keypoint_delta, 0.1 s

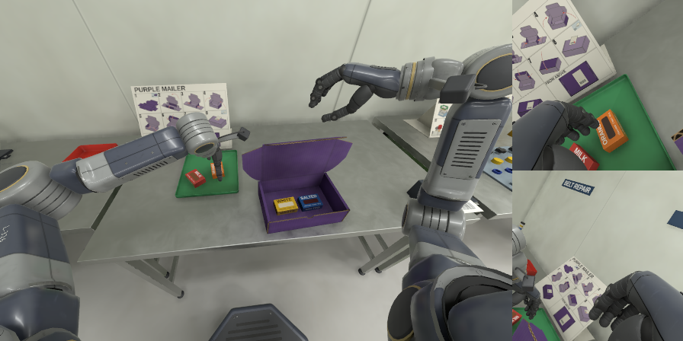R 146 173 370, -53 81 25, -63 -57 52, 26, tips 15 26 124, 21 68 125, 4 68 125, -13 69 122, -28 71 109. L -130 401 425, 3 100 3, 25 2 -97, 91, tips 15 6 124, 21 -100 125, 4 -99 125, -13 -100 122, -27 -97 106. Base. Head -6 45. Camera 1332, 0 70 71, 100 0 0

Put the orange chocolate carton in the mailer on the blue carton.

R500500500498498503503503498t500500500i500500500m500500500r500500500l500500500 L480500561497498492491501500t500502500i500498500m499498500r500498500l499497498 B500500500 E501500
